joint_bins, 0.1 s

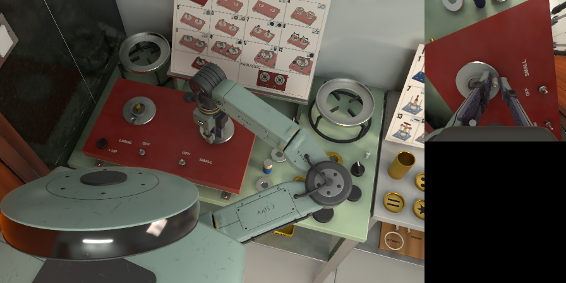R joints 55 100 -76 128 -73 95 -3, 583 66 857, 0 0 -100, -98 21 0, 19. Torso joints 570. Base. Camera 32 -237 1918, 43 24 -87, 41 -91 -5

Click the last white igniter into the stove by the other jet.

129 130 133 125 132 131 126 54 128 128 128 128
